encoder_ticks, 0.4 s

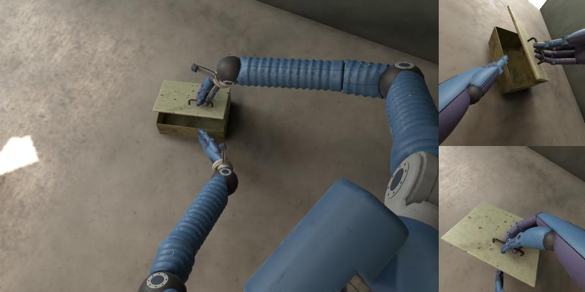R joints 40 53 -23 92 43 -60 107, 764 -519 173, 30 58 -76, 24 -82 -52, 0, tips 15 36 144, 24 54 142, 6 50 141, -10 47 137. L joints 87 -12 -122 60 165 25 24, 629 -479 108, -11 -94 -33, -87 -7 49, 31, tips 62 -120 83, 27 -160 111, 4 -172 118, -18 -163 112. Torso joints 7. Camera 313 121 1667, 20 -32 -93, -90 -43 -4
2503,2650,1781,3089,2543,1366,3266,0,15,36,144,24,54,142,6,50,141,-10,47,137,3038,1908,657,2736,3927,2335,2324,31,62,-120,83,27,-160,111,4,-172,118,-18,-163,112,7

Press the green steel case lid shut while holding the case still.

2492,2620,1742,3109,2369,1365,3344,0,16,52,143,20,38,135,6,47,139,-10,47,137,3033,1908,661,2729,3915,2324,2327,30,62,-120,83,28,-158,114,4,-172,118,-18,-163,112,8
